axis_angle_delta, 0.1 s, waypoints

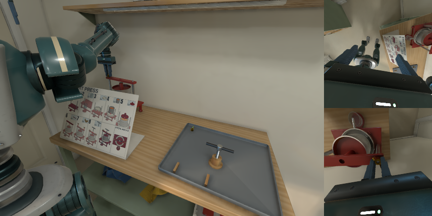R 557 -498 259, 0 -1 -100, 82 57 0, 16. L 411 -66 554, 0 0 -100, 0 -100 0, 110. Base. Camera -474 -191 522, 71 -54 -45, -59 -81 2

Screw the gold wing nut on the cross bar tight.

right position: 0.0 0.0 -0.1; rotation: 0.97 0.09 -0.25 0.2; gripper: 0.0
left position: 0.0 0.0 -0.1
base: -0.1 0.0 0.0
